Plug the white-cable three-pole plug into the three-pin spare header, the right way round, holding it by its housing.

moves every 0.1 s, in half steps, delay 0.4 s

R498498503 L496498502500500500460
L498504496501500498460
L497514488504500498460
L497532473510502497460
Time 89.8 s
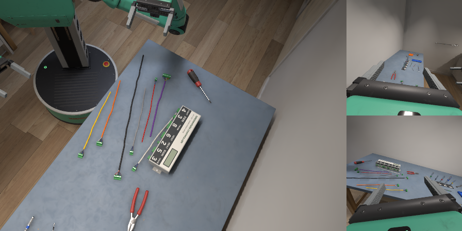C566 R386719366587524456467461414110e272769398 L494671396476508403404510524110e530751478

L498548459514504495500
L498564444517504493500
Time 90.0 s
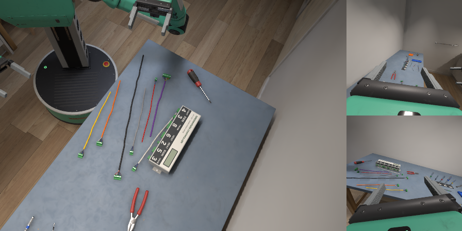C566 R386718366587524456467461414110e272769398 L494671396476508403404510524087e530751478

L498576434524504490500
L499582430527506490500
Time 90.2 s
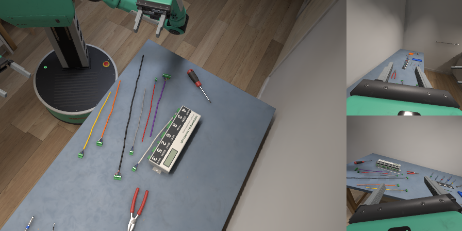C566 R386718366587524456467461414110e272769398 L494673394476510403404510525051e530751478

R497498500 L499584430530506490500
L497586429531506488500
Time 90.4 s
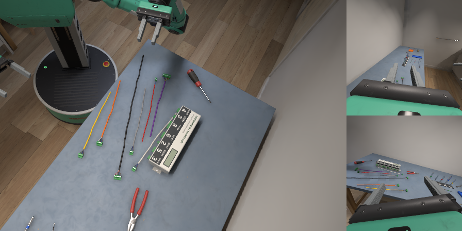C566 R386718366587524456467461414110e272769398 L494679389475516405404511527036e530751479

L497584429531506488500
L499584433531506488500e516440472
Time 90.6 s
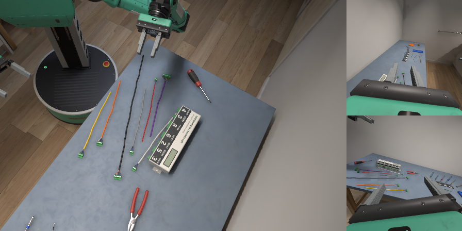C566 R386718366587524456467461414110e272769398 L494688381474526407405511530036e530750480

L503582435533506489500e499490430
L501582434533508489500e485522402
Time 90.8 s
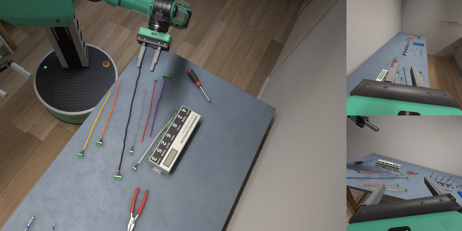C566 R386718366587524456467461414110e272769398 L494697373473537411406512533036e532745481

L496582430533508489500e474530392
L494582434532508486500
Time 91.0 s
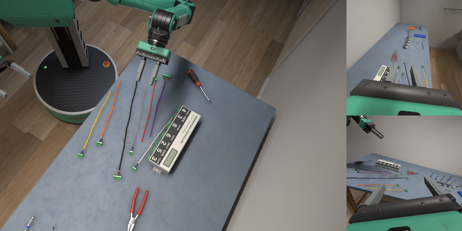C566 R386718366587524456467461414110e272769398 L493706365473548417408512537036e535737481

L493582435532506486500
L497582436531506488500
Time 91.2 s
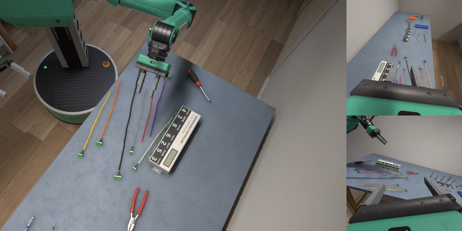C566 R386718366587524456467461414110e272769398 L494715358473559424409511541036e535735475

L497584436531506488500
L497584436531506488500
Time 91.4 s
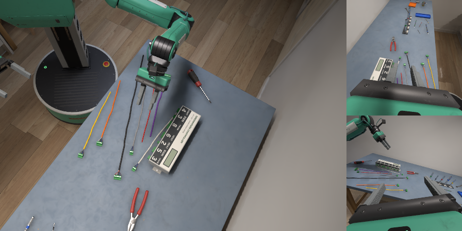C566 R386718366587524456467461414110e272769398 L494725351473568432411509545036e533738464

L496584438530506490500
L495584439527506490500
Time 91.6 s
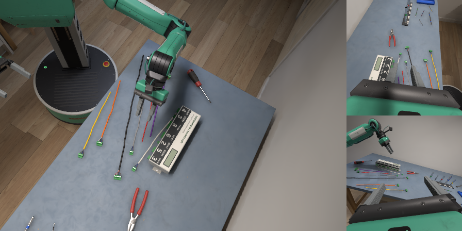C566 R386718366587524456467461414110e272769398 L493734344475577441413508548036e529740454

L495586442524504490500
L494586444523504489500
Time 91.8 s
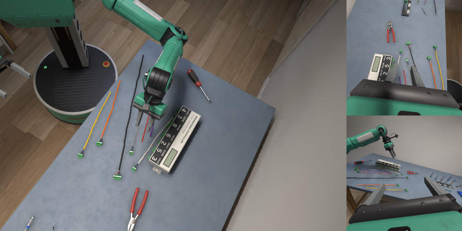C566 R386718366587524456467461414110e272769398 L493743336477584451414506551036e525741445

L494586446520504490500
L494580454515502493500
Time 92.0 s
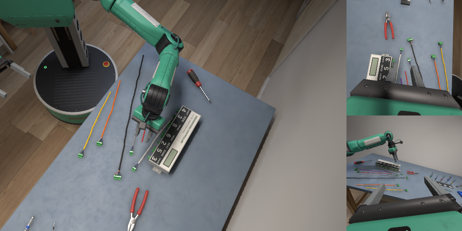C566 R386719366587524456467461414110e272769398 L493752329479590462416503554036e520742436

L493570465
L495554476
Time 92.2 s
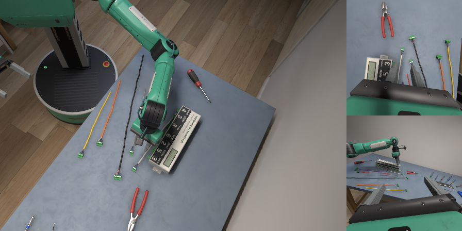C566 R386718366587524456467461414110e272769398 L492762323482594470417501556036e515742428

R499498504 L497538488
L496520495
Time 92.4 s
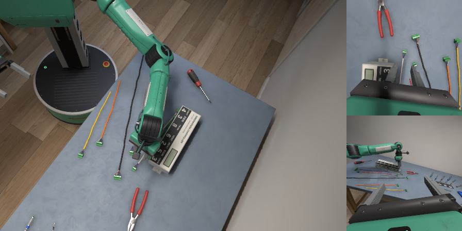C566 R386718366587524456467461414110e272769398 L492771317484596478418500557036e509742421

hold
hold
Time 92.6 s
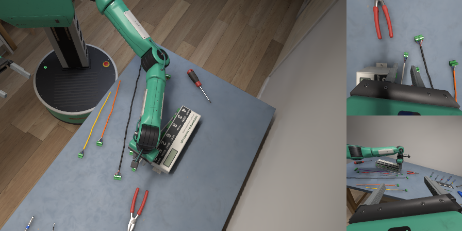C566 R386719366587524456467461414110e272769398 L491779314485597480418499557036e505743417

hold
hold
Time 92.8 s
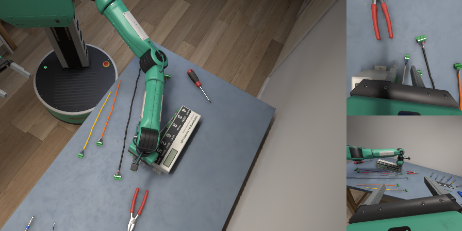C566 R386718366587524456467461414110e272769398 L491782313485597479418500557036e503744416

hold
hold
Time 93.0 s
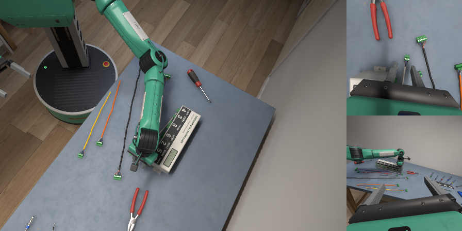C566 R386719366587524456467461414110e272769398 L490783312485597479418500557036e503744416

hold
L498496503
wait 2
L500496503
hold
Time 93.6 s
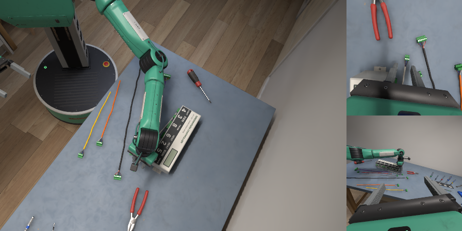C566 R386719366587524456467461414110e272769398 L490783312485597479418500557036e503745416

L499498502
L493502500
L490510497
L486520495500502500500
